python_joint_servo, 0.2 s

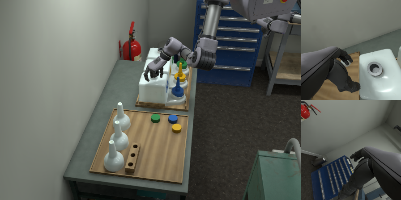R joints -47 33 135 137 30 -135, 309 -300 329, 56 -32 -77, 83 26 49, 96, tips 15 -12 123, 26 105 124, 5 106 125, -16 106 122, -40 102 103. L joints -37 24 111 -17 -80 105, 197 476 224, 0 -1 -100, -4 -100 1, 66, tips 15 -6 124, 24 -87 126, 5 -88 125, -11 -40 66, -27 -38 59. Torso joints 790. Base. Camera -1146 997 1234, 73 -27 -63, -36 -93 -1
right.servo_j([-0.828, 0.568, 2.359, 2.397, 0.526, -2.356])
right.gripper.move(0.096)
right.move_thumb(0.015, -0.012, 0.123)
right.move_index(0.026, 0.105, 0.124)
right.move_middle(0.005, 0.106, 0.125)
right.move_ring(-0.016, 0.106, 0.122)
right.move_little(-0.040, 0.102, 0.103)
left.servo_j([-0.648, 0.411, 1.945, -0.303, -1.395, 1.838])
left.gripper.move(0.066)
left.move_thumb(0.015, -0.006, 0.124)
left.move_index(0.024, -0.087, 0.126)
left.move_middle(0.005, -0.088, 0.125)
left.move_ring(-0.011, -0.040, 0.066)
left.move_little(-0.027, -0.038, 0.059)
torso.move(0.790)
base.move(0.000, 0.000, 0.000)

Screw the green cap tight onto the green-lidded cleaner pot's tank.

right.servo_j([-0.829, 0.566, 2.359, 2.394, 0.526, -2.357])
left.servo_j([-0.762, 0.434, 1.853, -0.344, -1.205, 1.927])
left.gripper.move(0.067)
left.move_index(0.025, -0.087, 0.126)
left.move_middle(0.005, -0.087, 0.125)
left.move_ring(-0.012, -0.041, 0.065)
